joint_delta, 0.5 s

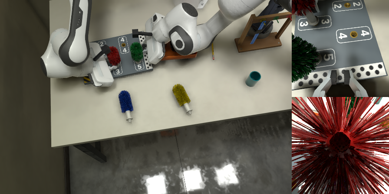R joints -37 61 39 86 -10 97 32, 568 -353 56, -77 35 -54, 41 91 0, 17. L joints 79 57 -23 94 -31 -4 -120, 415 -309 41, 45 -42 -79, -68 -73 0, 14. Camera 826 150 1013, -23 -29 -93, -68 73 -6

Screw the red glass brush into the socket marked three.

R343423526713691237622497 L498508502495501501500500
